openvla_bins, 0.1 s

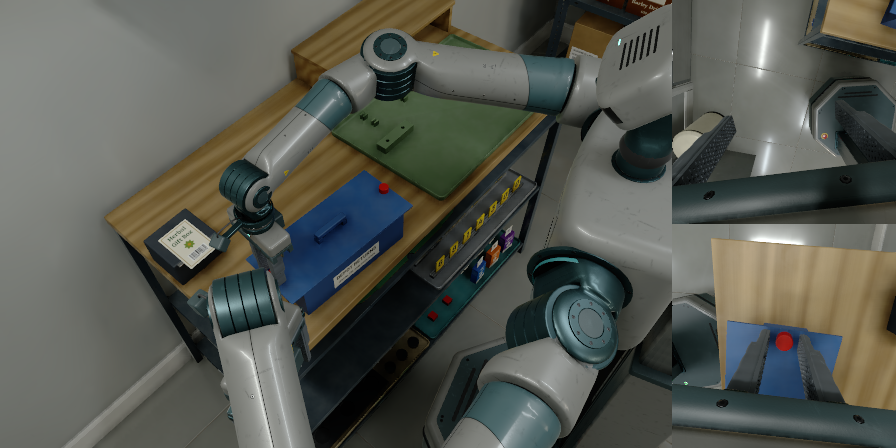R -126 95 1182, 8 61 79, -67 -56 49, 36. L -77 245 850, 8 61 79, 39 -75 54, 128. Base. Camera 1087, -8 -61 -79

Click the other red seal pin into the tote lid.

129 122 121 128 128 128 72 128 128 128 128 128 128 255 128 128 128
